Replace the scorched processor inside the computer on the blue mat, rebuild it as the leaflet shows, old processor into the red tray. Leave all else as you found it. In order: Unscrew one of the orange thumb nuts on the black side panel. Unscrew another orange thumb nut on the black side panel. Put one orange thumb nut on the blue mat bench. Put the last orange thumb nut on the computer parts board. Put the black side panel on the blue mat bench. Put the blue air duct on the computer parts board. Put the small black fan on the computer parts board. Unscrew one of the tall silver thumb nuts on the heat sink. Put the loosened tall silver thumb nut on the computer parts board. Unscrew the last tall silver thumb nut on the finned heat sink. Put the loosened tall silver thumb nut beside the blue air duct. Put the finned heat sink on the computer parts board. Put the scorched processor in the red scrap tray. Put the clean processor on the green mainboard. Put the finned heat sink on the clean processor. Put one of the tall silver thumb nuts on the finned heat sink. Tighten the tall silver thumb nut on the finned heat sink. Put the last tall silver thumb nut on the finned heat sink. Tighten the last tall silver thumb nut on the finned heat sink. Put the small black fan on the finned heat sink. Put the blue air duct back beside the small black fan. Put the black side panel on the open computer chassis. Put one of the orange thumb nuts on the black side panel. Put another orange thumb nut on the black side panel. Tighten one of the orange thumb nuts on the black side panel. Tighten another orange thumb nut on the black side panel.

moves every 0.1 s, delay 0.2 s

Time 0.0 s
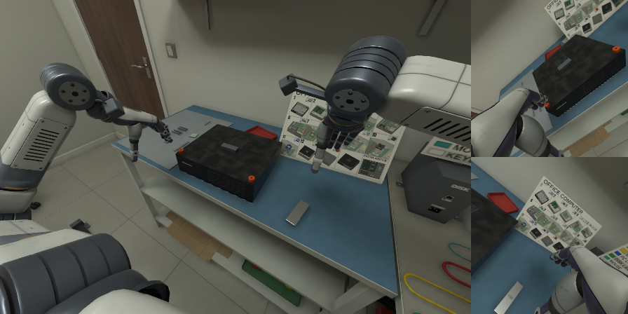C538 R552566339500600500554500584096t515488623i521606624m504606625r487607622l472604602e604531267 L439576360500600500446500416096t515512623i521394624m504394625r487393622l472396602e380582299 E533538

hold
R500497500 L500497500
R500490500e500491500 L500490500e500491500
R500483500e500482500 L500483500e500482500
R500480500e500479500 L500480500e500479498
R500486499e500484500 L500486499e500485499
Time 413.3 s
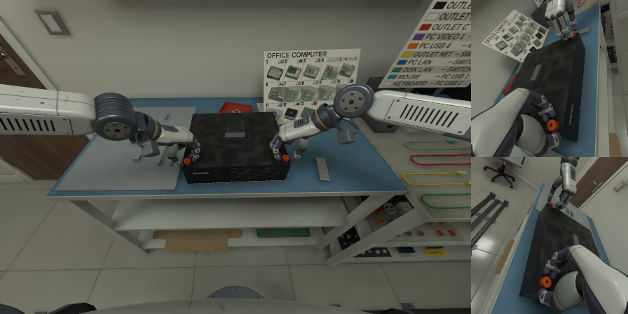C548 R539602345500600500402500520025t515527624i524567625m506567625r490540566l478539560e624544290 L463603341500600500428500430026t515474624i523433626m506433625r490460566l478460559e380522285 E501548

R501500500500458500500 L500500501500457500500e505526522
R501501500500448500500 L500500501500447500500
R499500501500439500500 L501500501500439500500
R500501501500437499500e454502537 L501500501500437501500
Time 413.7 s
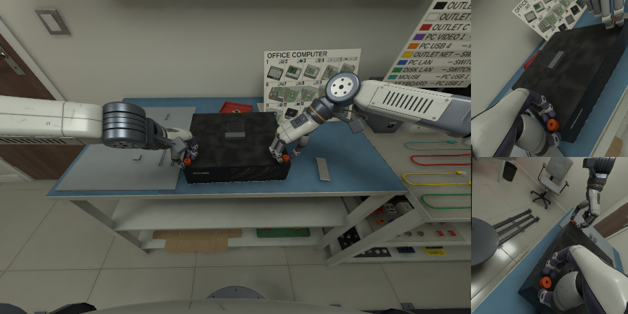C548 R539602345500600500404500474025t515527624i524567625m506567625r490540566l478539560e619547297 L463603341500600499468499405026t515474624i523433626m506433625r490460566l478460559e380530290 E501548

R500500501500435499500 L501500500499435501500e558487542
R500500500500434499500 L500500500499434501500e558489536
R499500500500434499500e455480522 L500500500499434501500e553493529
R500501500500436499500t500505500i500497500m500495500e458466514 L500501499499436501500t500495500i500505500m500504500e547490520
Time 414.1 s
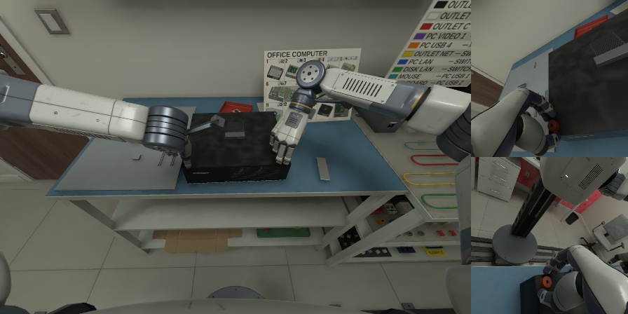C548 R539602345500600500455500410025t515527624i524567625m506567625r490540566l478539560e602548311 L463602341501600500549499413026t515474624i523433626m506433625r490460566l478460559e397528305 E501548

R500499501501457499500i500496500e472468507 L501501499499457501500
R501501500501481499500t500505500m500495500 L501501499499480501500t500495500i500506500m500504500
Rt500504500i500496500m500495500 Lt500495500i500506500m500504500
R501501501500500499500t500499500i500496500m500495500 L500501500t500500499i500506500m500504500
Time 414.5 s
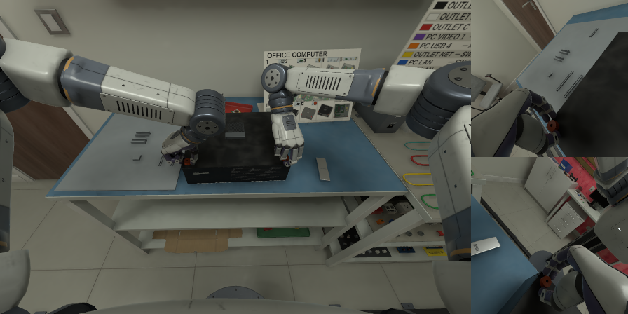C548 R539603344499600500533500406019t515530624i524565625m506563625r490540566l478539560e587539317 L463603341501600501597499474019t515470625i523436626m506436625r490460566l478460559e414525314 E501548

Ri500496500m500499500 Li500501499m500504500
Ri500496500 Lt500499499i500503499m500502500
Rt500503500i499500500m500497499 Lt501492499i500504499
R500501500500511500500t500508498i499498499m500494498r500501498l500500499 L501500500500512500500t501486497i499507498m500502498r500500497l501500498
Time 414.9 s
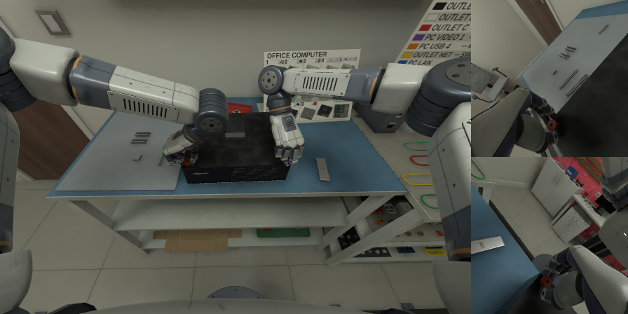C548 R539603345500600500536500407015t515530625i524560625m506560626r490540566l478539560e587539317 L463603341500600500598500478015t515470624i524440626m506440625r490460566l478460559e415526315 E501548

R500501500501534500500t501513496i499496498m499492497r500500497l501500497e515502494 L500500500500535500500t501488497e483494490
R500501501501554500500i499495498 L500500500501555500500m500504498r500500497l501499497
R501500500500564500500t502513496i499494498m499493497r500500497e537501482 L499500500501564500500t501489497i499507498r500500497e456496474
R500500500500566500500m500492496r500500497l501501497 L499500500501565499500t501488497r500500497l500500498
